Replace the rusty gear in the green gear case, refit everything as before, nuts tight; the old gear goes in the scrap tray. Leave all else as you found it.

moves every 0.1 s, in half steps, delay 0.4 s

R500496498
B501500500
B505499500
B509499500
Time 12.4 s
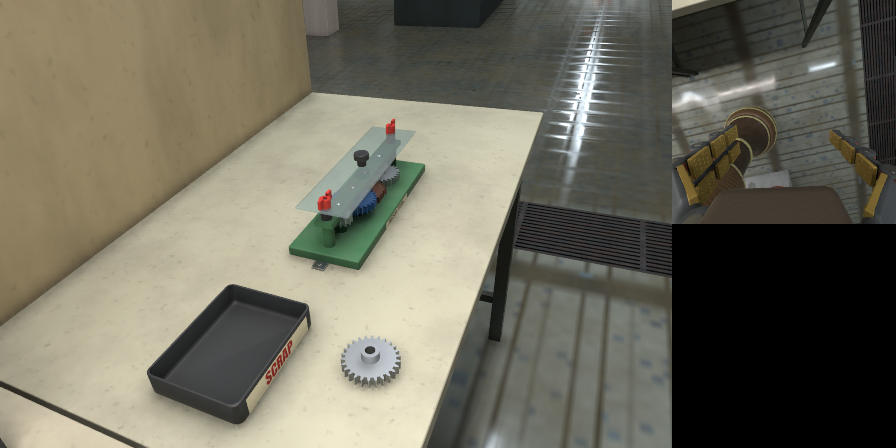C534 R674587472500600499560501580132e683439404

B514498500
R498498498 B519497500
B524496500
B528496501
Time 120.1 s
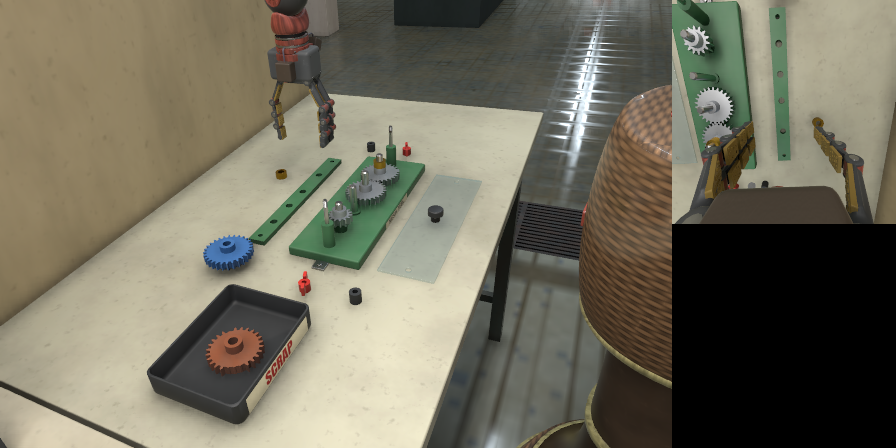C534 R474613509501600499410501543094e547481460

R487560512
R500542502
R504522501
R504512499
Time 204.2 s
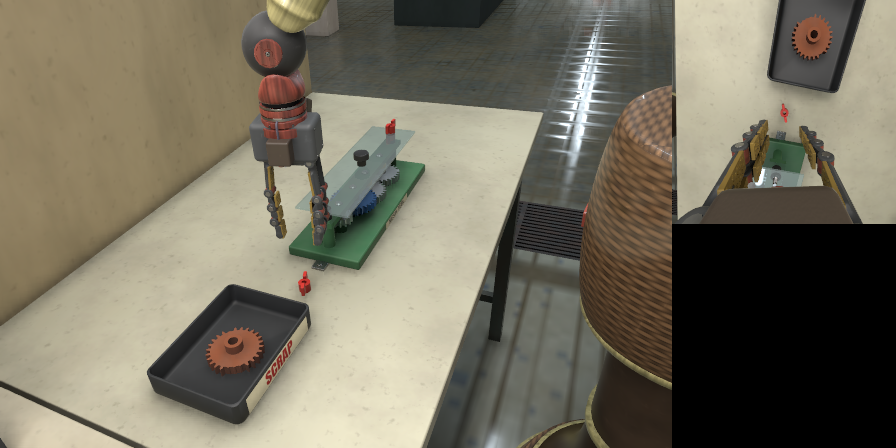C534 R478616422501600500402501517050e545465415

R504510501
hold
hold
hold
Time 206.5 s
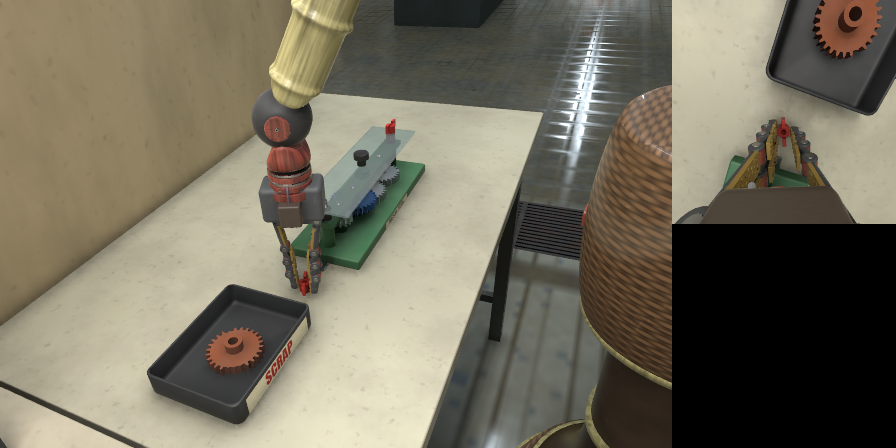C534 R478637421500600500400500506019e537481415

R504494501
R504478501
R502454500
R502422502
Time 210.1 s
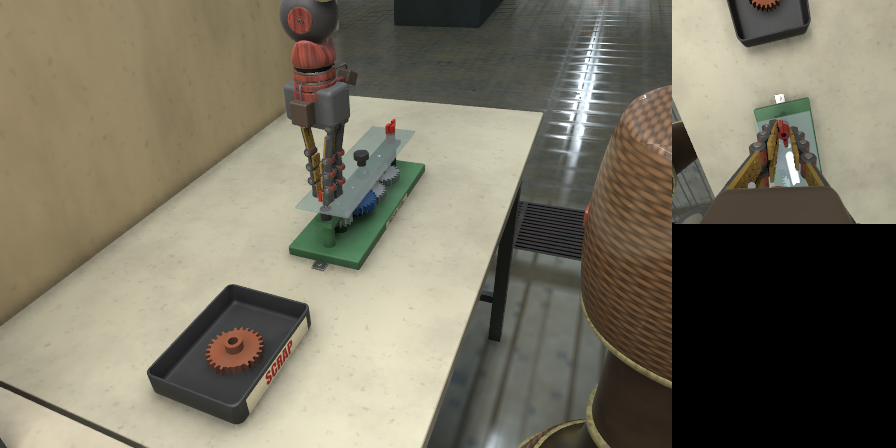C534 R489611445500600499425500566018e553460428

R504498503500506500500
hold
hold
R505498505502500500514
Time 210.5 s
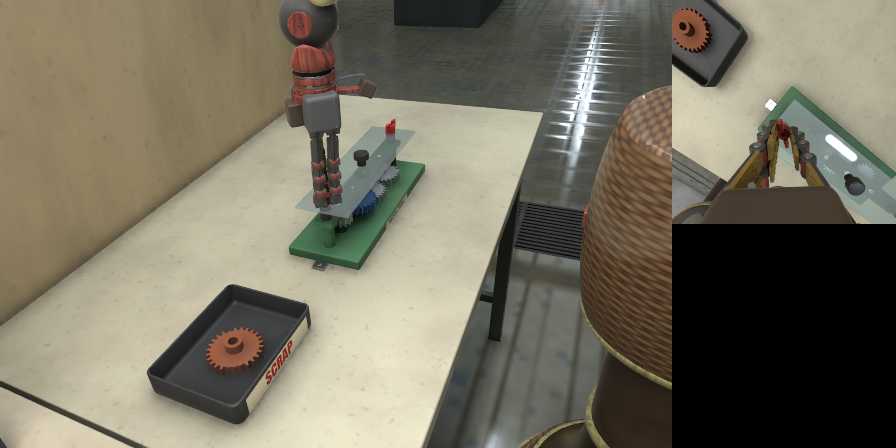C534 R489611444500600500475500597018e553460427

hold
hold
hold
hold
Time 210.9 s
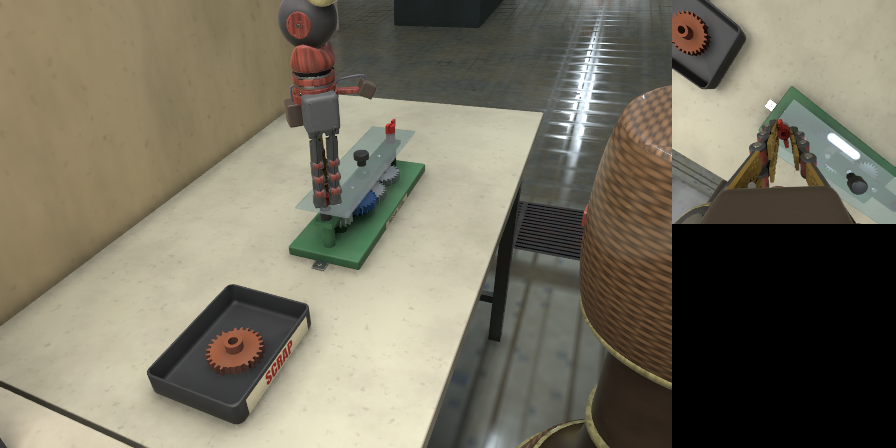C534 R489611444500600499476501597018e552460427

hold
R499496496
R483498492
R464500488
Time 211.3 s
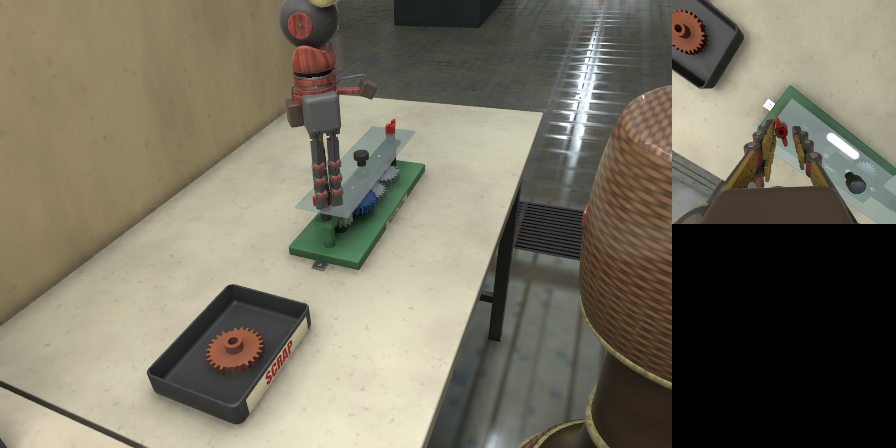C534 R489612445500600500476500597031e553460428

R449502481
R448502477
R471500472
R498498471
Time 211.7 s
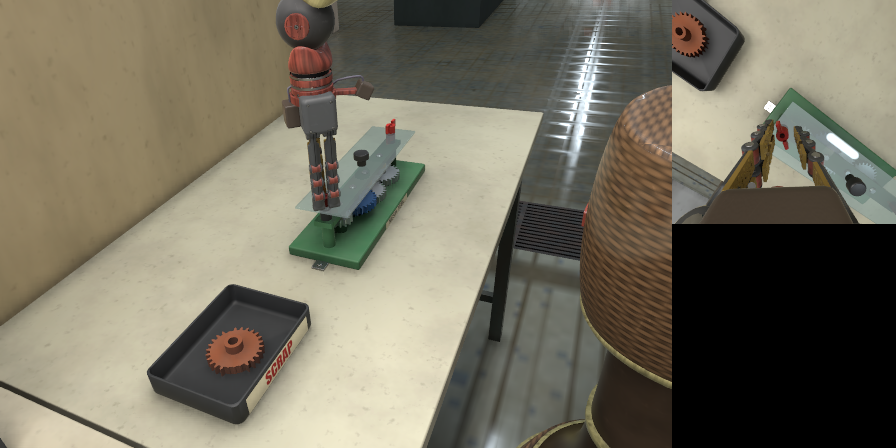C534 R487612444500600500476500597032e552461427

R513496478
R511494488
hold
hold
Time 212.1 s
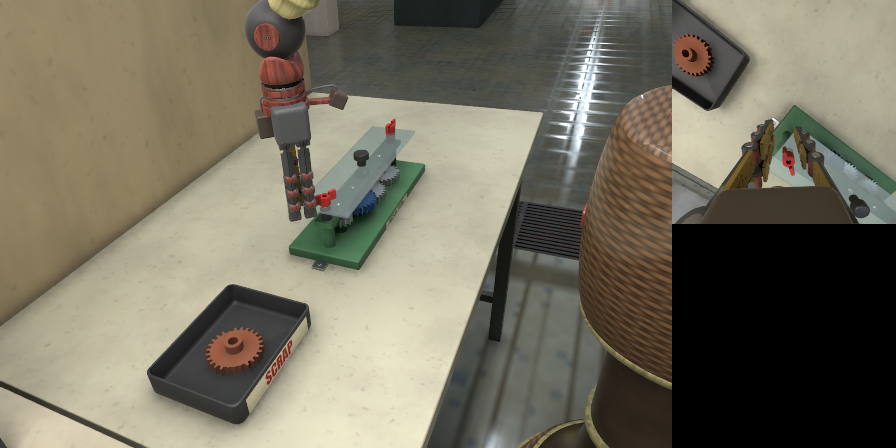C534 R478613439501600500476500597032e547465424

R502498500
hold
hold
hold
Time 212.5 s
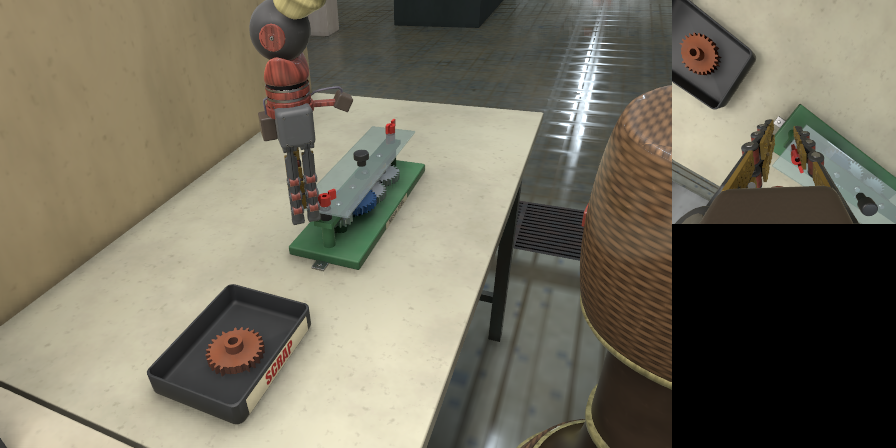C534 R479613437500600500476500597032e547464423

R504496501500500500468
hold
hold
hold
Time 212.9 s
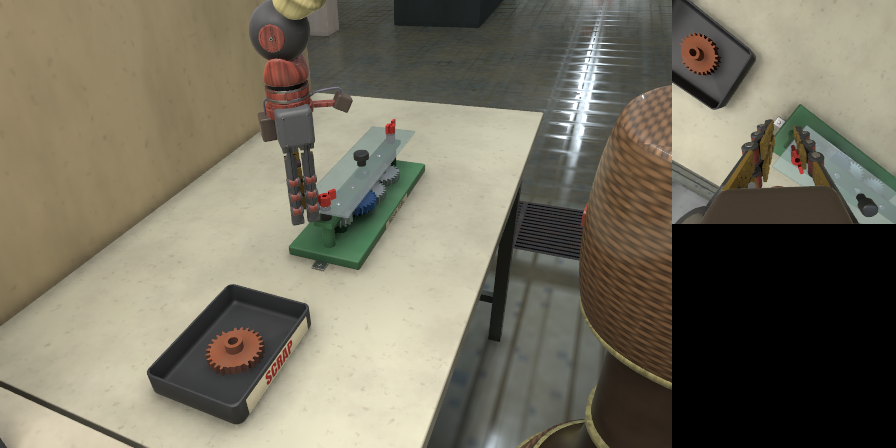C534 R479613436500600500476500597032e547464423

hold
hold
hold
hold
R505496503
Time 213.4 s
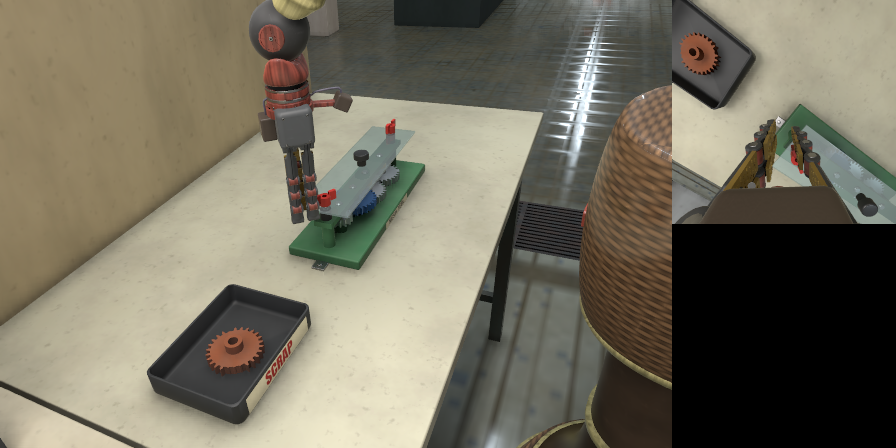C534 R479613437500600500476500597021e547464423

R511496508
R511496517500498502500
R506496522
R497496536500502500500
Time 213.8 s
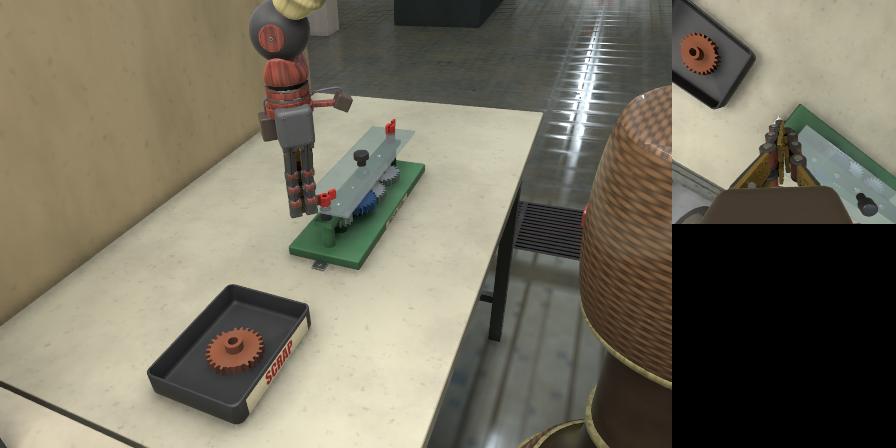C534 R479613437500600500476500597000e547464423

R492496556500504500500
R504498560500506500500
R531498547500506500500
R552496527500506500500
